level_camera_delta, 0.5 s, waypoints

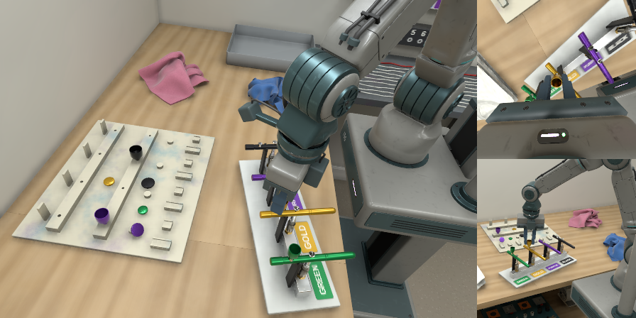R 111 405 319, -1 100 1, 48 0 88, 21. Base. Camera 1341, 7 70 71, 100 -9 0

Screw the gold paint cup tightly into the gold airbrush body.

R500499499500608501489 B500500500
